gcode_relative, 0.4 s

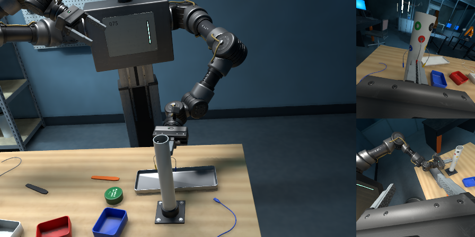R 364 -126 513, 27 77 -57, 91 -40 -11, 110. L 709 31 198, 92 -34 -17, -35 -94 0, 2. Camera 1480 -37 808, -84 13 -52, 20 98 -8

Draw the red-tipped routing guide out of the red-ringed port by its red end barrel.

T2 G91 G1 X-27.7 Y5.7 Z23.5 A4.6 B12.2 C1.6 S0.0
